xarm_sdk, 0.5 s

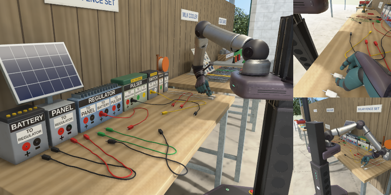R 224 -342 37, -53 21 -82, 36 93 0, 14, tips 15 26 125, 15 67 126, 6 43 74, -10 41 66, -22 39 59. Base. Camera 356 1156 425, 18 -94 -27, -98 -19 0
arm.set_servo_cartesian([223.5, -342.5, 36.8, 179.8, -34.8, 159.2])
arm.set_gripper_position(125)
arm.move_thumb(14.8, 26.1, 124.7)
arm.move_index(15.4, 67.4, 125.8)
arm.move_middle(6.4, 43.1, 73.9)
arm.move_ring(-9.7, 40.6, 65.6)
arm.move_little(-21.5, 39.3, 59.4)
base.move(0.0, 0.0, 0.0)

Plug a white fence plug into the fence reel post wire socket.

arm.set_servo_cartesian([219.3, -341.0, 14.9, 179.9, -34.7, 159.3])
arm.move_thumb(14.9, 26.2, 124.8)
arm.move_index(15.3, 67.1, 125.8)
arm.move_middle(6.3, 43.2, 73.5)
arm.move_ring(-9.7, 40.5, 64.8)
arm.move_little(-21.2, 39.3, 58.9)
base.move(0.1, 0.2, 0.0)
